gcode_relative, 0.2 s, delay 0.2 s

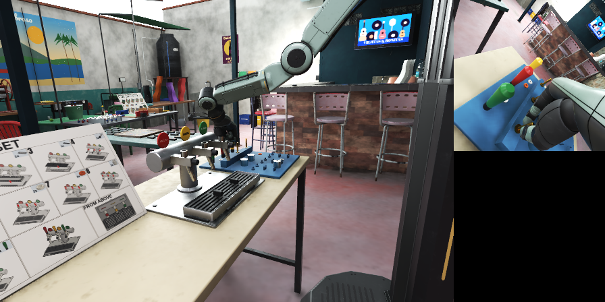R 618 -113 860, -17 1 -99, -5 -100 0, 0, tips 20 45 148, 22 67 151, 8 52 80, -14 49 72. Base. Camera 261 948 1149, 31 -92 -25, -95 -31 -4

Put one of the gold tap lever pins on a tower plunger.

G91 G1 X0.2 Y-0.1 Z12.8 A0.0 B0.0 C0.0 S0.1
M100 (middle) 0.0 1.1 -1.0
M100 (ring) 0.0 0.8 -1.6
